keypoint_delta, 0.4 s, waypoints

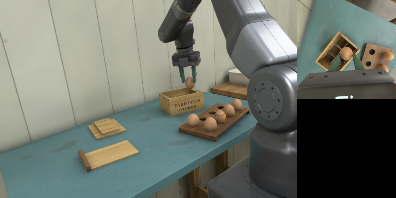R 149 267 1053, 9 98 17, 91 -1 -42, 40. Base. Camera 405, -3 30 95, 99 11 0

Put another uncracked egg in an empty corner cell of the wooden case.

R497500543502500499494501503 B500500500
